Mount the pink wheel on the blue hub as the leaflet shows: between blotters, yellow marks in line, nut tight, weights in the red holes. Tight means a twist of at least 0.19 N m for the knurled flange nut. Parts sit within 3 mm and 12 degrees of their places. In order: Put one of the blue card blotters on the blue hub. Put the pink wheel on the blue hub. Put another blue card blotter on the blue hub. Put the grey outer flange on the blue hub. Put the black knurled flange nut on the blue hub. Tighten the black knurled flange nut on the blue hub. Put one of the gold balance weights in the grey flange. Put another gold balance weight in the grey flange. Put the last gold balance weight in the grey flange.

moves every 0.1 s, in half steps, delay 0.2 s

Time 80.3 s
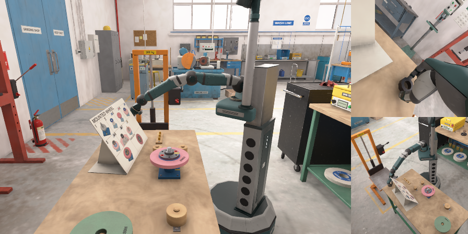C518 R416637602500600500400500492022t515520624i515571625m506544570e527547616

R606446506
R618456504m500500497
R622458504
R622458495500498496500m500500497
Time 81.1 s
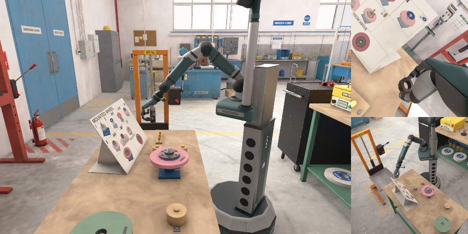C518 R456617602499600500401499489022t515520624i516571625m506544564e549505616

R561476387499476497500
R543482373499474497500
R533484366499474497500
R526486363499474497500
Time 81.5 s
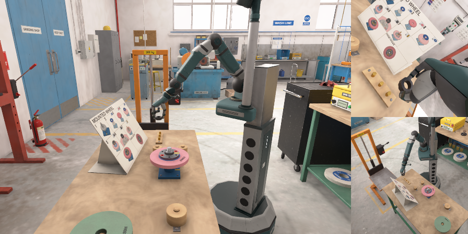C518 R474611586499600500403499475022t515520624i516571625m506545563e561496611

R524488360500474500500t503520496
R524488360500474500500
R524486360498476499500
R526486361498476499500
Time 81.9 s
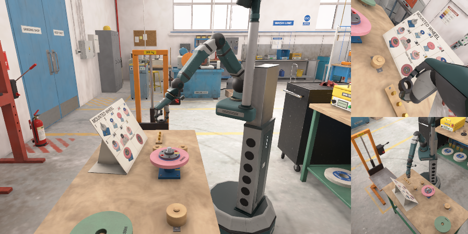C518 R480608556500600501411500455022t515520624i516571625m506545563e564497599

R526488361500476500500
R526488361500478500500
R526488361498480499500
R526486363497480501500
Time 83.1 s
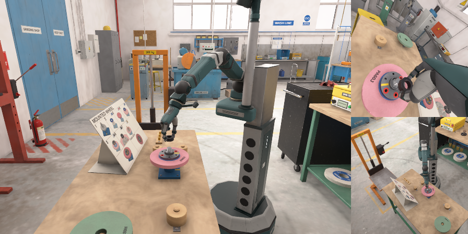C518 R493602482500600501435501424022t516520625i516571625m506545563e563519568

R502512496
R503508499
R500504500
R500502500
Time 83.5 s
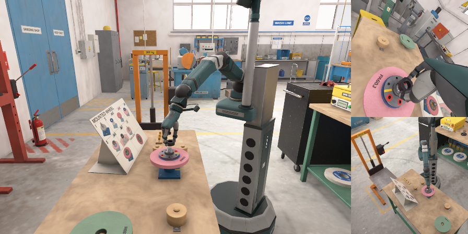C518 R493605480500600500435500424022t516520625i516571625m506545563e563521567

hold
hold
hold
R496506500
R494514499
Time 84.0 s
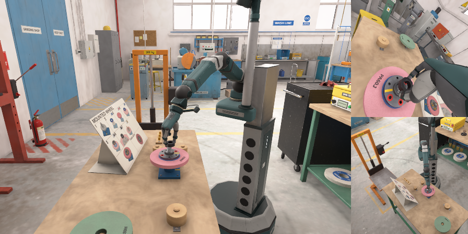C518 R493606479500600500435500424022t516520625i516571625m506545563e562522567

R496520500
R498518499
R500516500
R501514503
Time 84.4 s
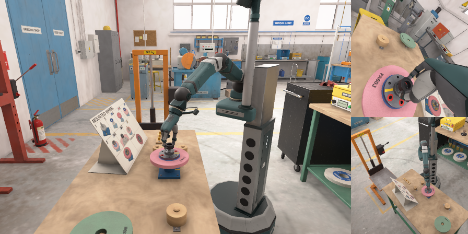C518 R492610479500600500435500424022t516520625i516571625m506545563e561524566

R502508501
hold
hold
Rt501514497i501484497
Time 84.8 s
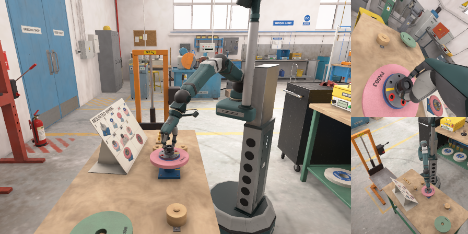C518 R492611479500600500435500424023t515521624i515572626m506545563e561525566

Rt500505499i500495499
Rt500499500i500501500
Rt501497500i501503500
Rt501495500i501504500
Rt500492500i500507500m500499505
Rt499494500m500498507
Rt499497500i499503500m500498508
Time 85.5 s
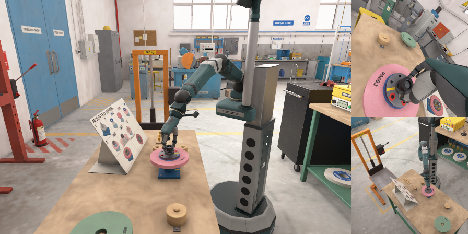C518 R493612479500600500435500424028t516517624i516576626m506545563e561525566

R500498504m500500506
R500500526500502500500m500501504
R503500549500504500500m500501503
R510500554500504500500
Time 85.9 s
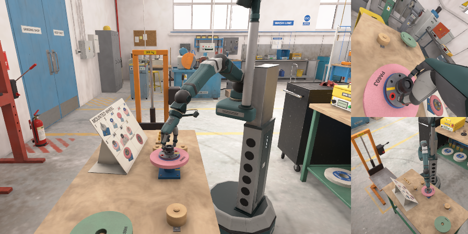C518 R493612480500600500435500424034t515513624i515580626m506543572e561524566

R516500548i500495500
R532500533i501491500
R544500514501496498500i502490500
R550500491503492499500i503490500
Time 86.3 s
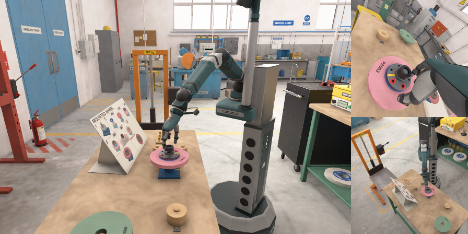C518 R494612490499600500433499426037t515513624i513587625m506543574e563517571

R551500467503490499500i503494500
R540502447500490500500i503500500
R519504441500492500500i502505501
R483502447i501506501
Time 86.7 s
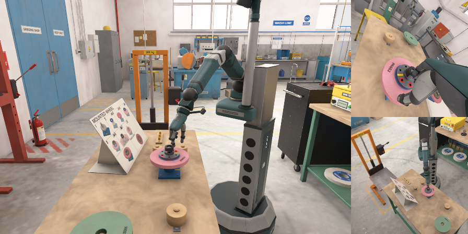C518 R503611488500600500436500423030t515513624i515572625m506543574e566513571

R458500460500500500500i499505500
R453500493500504500500
R464500524500508500500
R473498538498508499500
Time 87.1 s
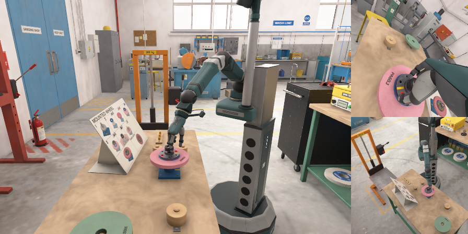C518 R499612479500600501438500422033t515513624i516579625m506543574e564521566

R478498543500508500500i498496500
R491500546i498491500
R511498546i499488500
R531498535i501488500
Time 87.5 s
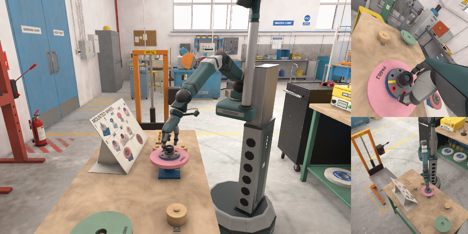C518 R493612485500600501434501425038t515513624i515588625m506543574e562521568

R543500516500496500500i502487500
R551500493500494500500i503490500
R552502470500490500500
R538502451500490500500
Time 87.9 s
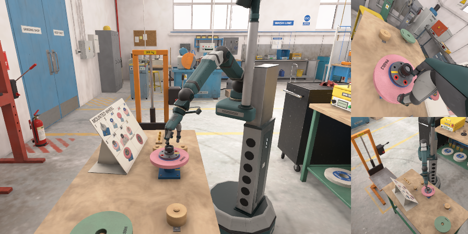C518 R498612492500600500434500425032t515513624i514576625m506543574e564514572

R518504442500490500500i501505501
R483502447500496500500i500506501
R458500460500502500500i499506501
R455498494500506500500i499505500
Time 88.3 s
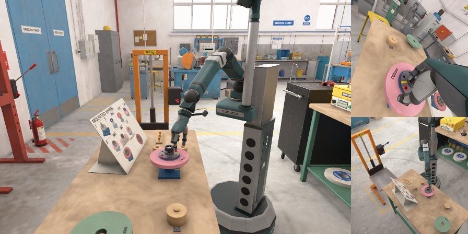C518 R504612482500600500439500421031t515513624i516574625m506543574e567516568

R466498525500506500500
R474498541499506502500
R477498544500506500500
R491500546500506500500i499491500
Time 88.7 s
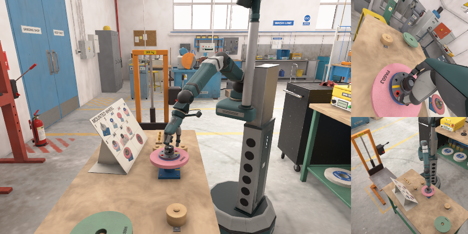C518 R495612482500600500436500424038t515513624i516588625m506543574e562521567

R509498545i500488500
R531498535i501487500
R545498517500498500500i502487500
R551500493500494500500i503489500
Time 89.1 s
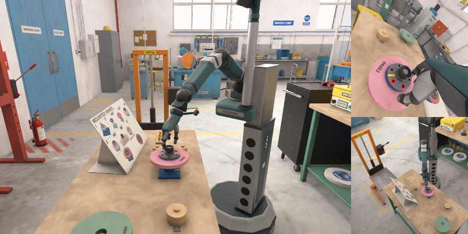C518 R495612491500600500433500426036t515513624i513584625m506543574e563516571

R552500470502490501500
R538502451502490501500i502500500
R518504442500490500500i501505500
R482502449500496500500i500506500
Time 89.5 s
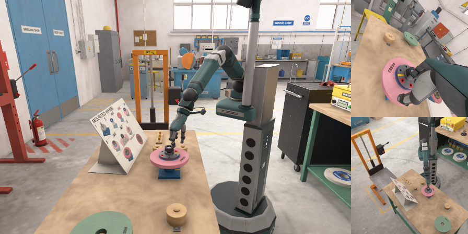C518 R503612488500600500436500423029t515513624i515571625m507543574e566513571

R457498462500502500500i499506501
R455500494500506500500i499505501
R466500525500506500500
R474498541499508502500
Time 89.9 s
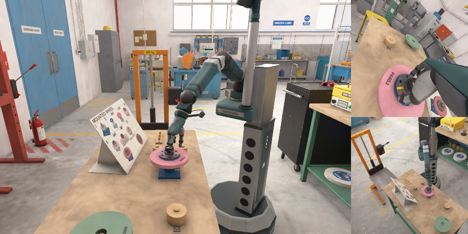C518 R498612479500600501438501422033t515513624i515578625m506543574e564521566

R477498544500508500500i499496499
R491500546500506500500i499491499
R511498546i500488499
R532498533500500500500i501488500
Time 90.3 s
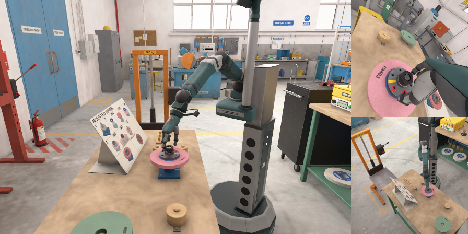C518 R493612485500600500434501425038t515513624i515588625m506543574e562521568

R545498517500496500500i502488500
R551498493500492500500i503491500
R551500472502490501500
R538502451500490500500i502501501
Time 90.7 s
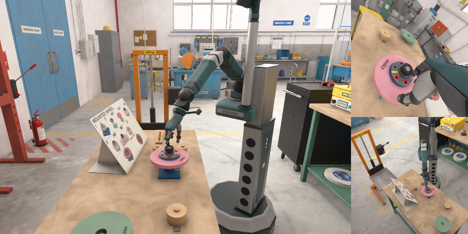C518 R499612491500600500434500425031t515513624i514573624m506543574e565513572

R518504442500492500500i501505501
R483502447i500506501
R457500462500502500500i499505500
R455500494500506500500i499504500
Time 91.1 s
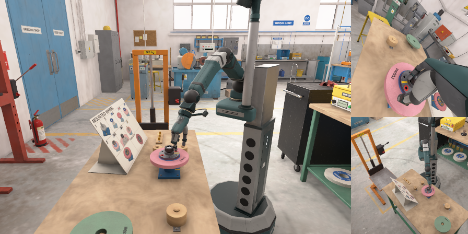C518 R503612481500600500439500421032t515513624i516576625m506543574e566518567

R464500524500506500500
R472498540500508500500
R477498544500508500500
R493498547i499491500
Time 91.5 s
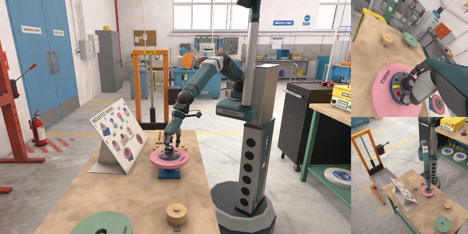C518 R496613481500600501436500423037t515513624i516586625m506543574e563522566

R511498546i499489500
R531498535i500488500
R543500516500498500500i502487500
R548500494500494500500
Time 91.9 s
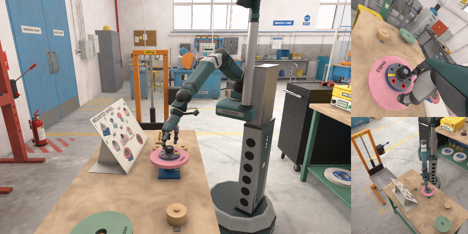C518 R494612490500600500433500426037t515513624i513585625m506543574e562518570

R549500471500490500500i502496500
R537502453502490501500i502501500
R520502443500490500500i502506501
R486502446500496500500i501507501
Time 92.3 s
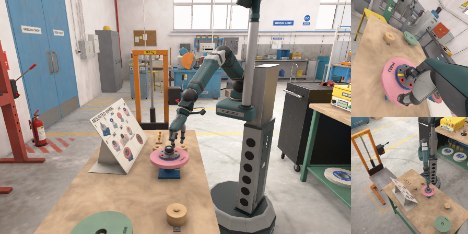C518 R503612488500600500436500423030t515513624i515571625m507543574e566513571

R458500460500502500500i499506500
R452500495500506500500
R465500522500506500500i499502500
R483498525
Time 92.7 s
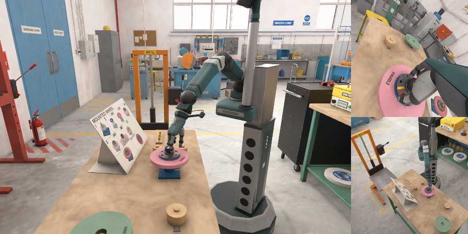C518 R497613479500600501437501422034t515513624i515580625m506543574e563522566

R493498517
R499500508500502500500i499493500
Ri499491500
Ri499490500
